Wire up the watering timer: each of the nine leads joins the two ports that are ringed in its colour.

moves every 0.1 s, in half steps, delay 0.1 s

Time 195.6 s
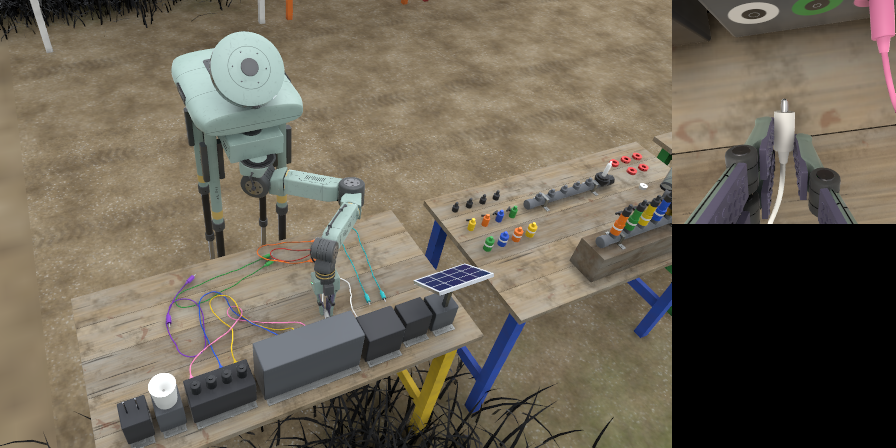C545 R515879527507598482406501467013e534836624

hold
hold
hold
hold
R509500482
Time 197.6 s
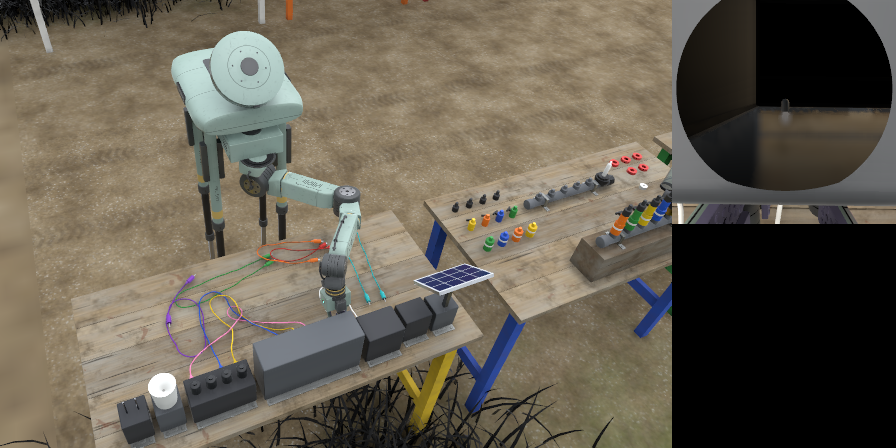C545 R523880513509598481409500458014e530836613

hold
R509502482
R503502495
R498502504496500498500
R497502505
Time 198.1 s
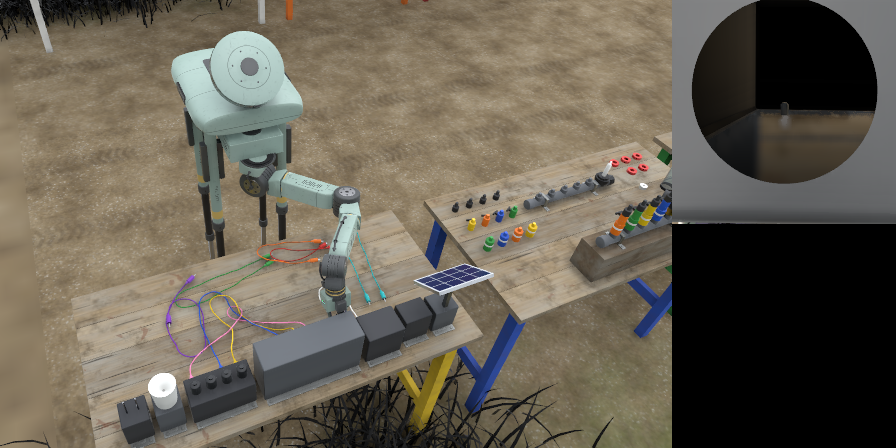C545 R524880512510598480410500457013e530836612

hold
hold
R498500504501500503512
hold
R498500504502500501500
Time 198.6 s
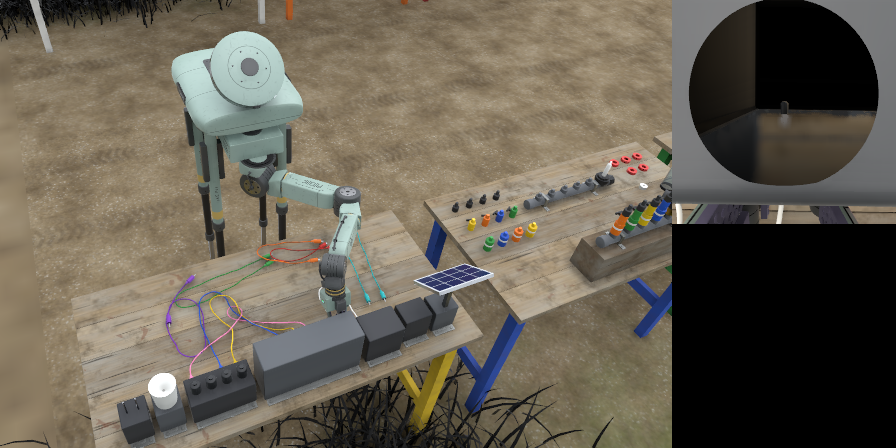C545 R523880513509597479410500457017e530837613

hold
hold
hold
R498490504
R494472513
R486458529502500501500e505474522
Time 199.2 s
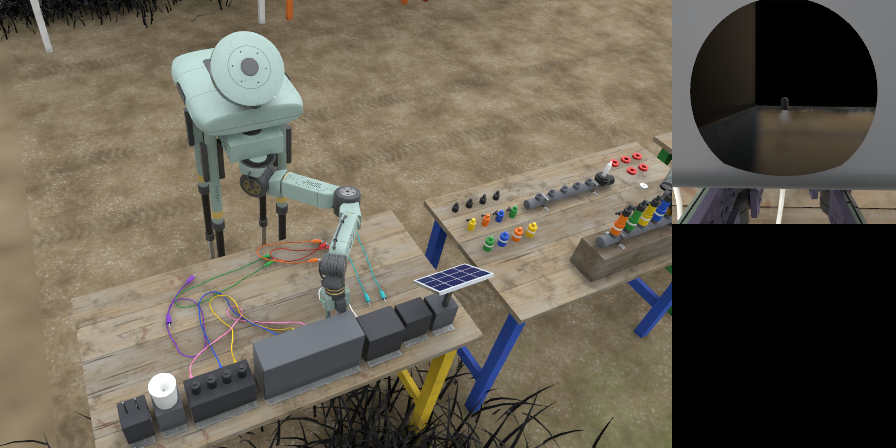C545 R523879513509598480410500457026e530837613

R477452547504500502500e508470530
R477456549504500502500e508474530
R482468538
R488480525
hold
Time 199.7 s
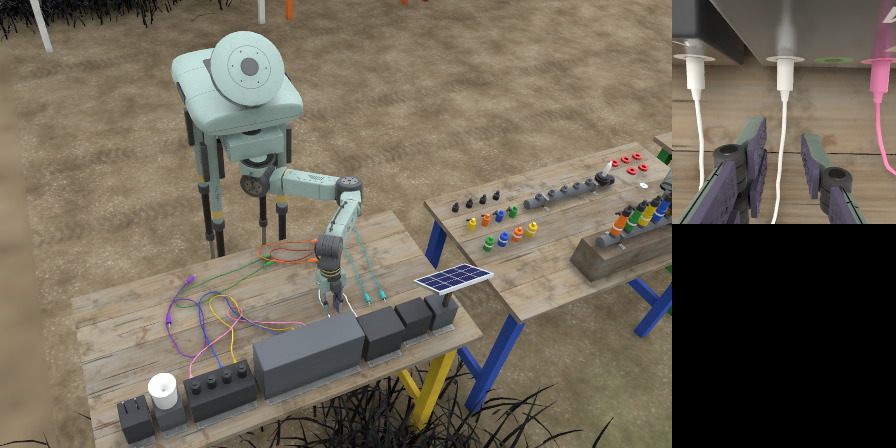C545 R518868524509598482410500457026e532830620

R499500502502500501500
hold
hold
hold
R515504514500502500500
